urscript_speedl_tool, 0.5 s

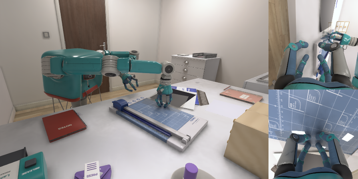R 172 347 710, 1 100 0, -27 0 96, 22, tips 0 -17 122, 17 0 122, 0 18 122, -18 0 122. L 4 327 948, 60 53 -60, 77 -59 24, 40, tips 0 27 123, 26 0 123, 0 -26 123, -27 0 123. Camera 376, 0 34 94, 100 -1 0

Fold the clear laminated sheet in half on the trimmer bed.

speedl(in_tool([0.034, 0.011, -0.001, 0.00, 0.00, 0.07]), a=5) # right
rq_move(184) # right
set_thumb([0.000, -0.005, 0.002]) # right
set_index([0.005, 0.000, 0.002]) # right
set_middle([0.000, 0.006, 0.004]) # right
set_ring([-0.006, 0.000, 0.001]) # right
speedl(in_tool([0.000, 0.000, 0.000, 0.00, 0.00, 0.00]), a=5) # left
rq_move(174) # left
set_thumb([0.000, 0.000, 0.000]) # left
set_index([0.000, 0.000, 0.000]) # left
set_middle([0.000, 0.000, 0.000]) # left
set_ring([0.000, 0.000, 0.000]) # left
